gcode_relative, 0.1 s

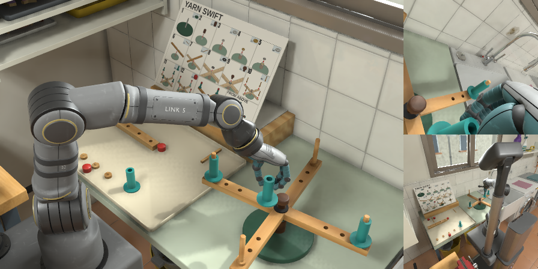R 416 -255 239, 0 1 -100, 64 -77 -1, 16, tips 13 24 105, 18 52 105, 3 52 106. Base. Camera -265 -717 991, 57 56 -61, 70 -72 0

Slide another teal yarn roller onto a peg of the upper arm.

G91 G1 X-20.2 Y-10.1 Z6.1 A0.0 B0.0 C0.0 S1.0
